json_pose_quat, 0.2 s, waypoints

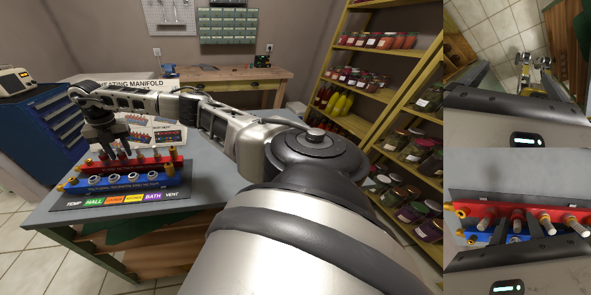R 578 -257 86, 0 0 -100, -62 -79 0, 39. L 305 264 318, 0 0 -100, 0 -100 0, 110. Base. Head -62 38. Camera 81 -76 425, 37 -69 -62, -88 -47 0
{"right": {"position": [0.578, -0.257, 0.086], "rotation": [0.001, -0.945, 0.326, -0.002], "gripper": 0.039}, "left": {"position": [0.305, 0.264, 0.318], "rotation": [0.000, -1.000, 0.000, 0.000], "gripper": 0.110}, "base": [0.000, 0.000, 0.000], "head": [-1.081, 0.669]}

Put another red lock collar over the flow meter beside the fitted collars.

{"right": {"position": [0.578, -0.257, 0.103]}}
